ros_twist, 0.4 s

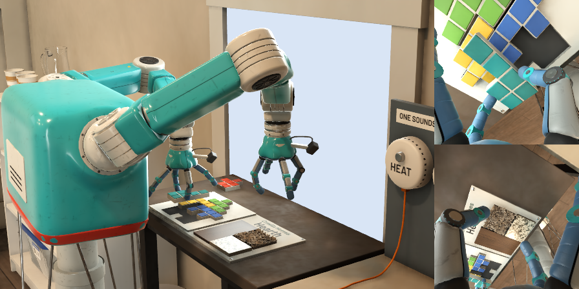R 410 -253 163, 0 0 -100, -97 24 0, 61, tips 0 -37 123, 96 0 108, 0 37 123, -96 0 108. L 322 93 62, 1 1 -100, -2 -100 -1, 44, tips 0 29 122, 94 0 109, 0 -29 122, -97 0 107. Base. Camera -405 -1605 699, 43 87 -26, 89 -45 -2

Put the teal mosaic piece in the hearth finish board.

right_twist: {linear: {x: 0.000, y: 0.000, z: 0.000}, angular: {x: 0.00, y: 0.00, z: 0.00}}
right_gripper: {position: 0.061}
right_thumb: {thumb_x: 0.000, thumb_y: 0.000, thumb_z: 0.000}
right_index: {index_x: 0.000, index_y: 0.000, index_z: 0.000}
right_middle: {middle_x: 0.000, middle_y: 0.000, middle_z: 0.000}
right_ring: {ring_x: 0.000, ring_y: 0.000, ring_z: 0.000}
left_twist: {linear: {x: -0.033, y: 0.014, z: -0.019}, angular: {x: 0.00, y: -0.01, z: 0.21}}
left_gripper: {position: 0.030}
left_thumb: {thumb_x: 0.000, thumb_y: 0.000, thumb_z: 0.000}
left_index: {index_x: 0.000, index_y: 0.000, index_z: 0.000}
left_middle: {middle_x: 0.000, middle_y: 0.000, middle_z: 0.000}
left_ring: {ring_x: 0.000, ring_y: 0.000, ring_z: 0.000}
cmd_vel: {linear: {x: 0.000, y: 0.000}, angular: {z: 0.000}}
